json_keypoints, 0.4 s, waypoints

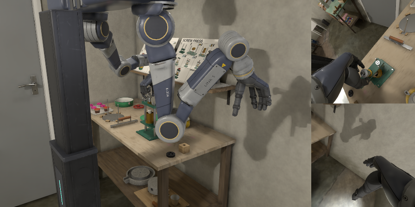R 342 -355 404, 0 0 -100, 100 0 0, 96, tips 15 -12 123, 21 106 124, 4 106 125, -13 107 122, -28 104 102. L 514 441 261, 21 -7 -97, 92 -32 22, 20, tips 15 -22 125, 15 -71 125, 7 -44 74, -10 -41 65, -22 -39 59. Base. Camera -364 -814 656, 57 77 -28, 80 -60 -1
{"right": {"points": [341.9, -355.1, 524.2, 283.7, -355.0, 404.4, 399.7, -355.0, 404.1], "thumb": [14.9, -11.9, 123.1], "index": [21.1, 105.6, 124.2], "middle": [3.9, 106.2, 125.3], "ring": [-12.6, 106.7, 121.6], "little": [-28.2, 104.4, 102.2]}, "left": {"points": [488.5, 449.3, 378.4, 532.3, 434.1, 266.0, 495.4, 447.0, 257.0], "thumb": [14.9, -22.2, 124.6], "index": [15.4, -71.0, 125.4], "middle": [6.6, -43.7, 73.6], "ring": [-9.6, -40.7, 65.5], "little": [-21.5, -39.5, 59.1]}, "base": [0.0, 0.0, 0.000]}

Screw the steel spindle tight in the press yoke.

{"right": {"points": [341.5, -354.4, 524.8, 283.2, -354.1, 404.9, 399.2, -354.1, 404.6]}, "left": {"points": [488.1, 450.5, 378.6, 527.9, 435.2, 265.2, 498.6, 446.4, 258.0], "thumb": [14.9, -28.2, 124.6], "index": [15.4, -66.0, 125.4], "middle": [6.6, -43.8, 73.8], "ring": [-9.7, -40.7, 65.2], "little": [-21.3, -38.9, 58.4]}, "base": [0.1, 0.0, 0.000]}
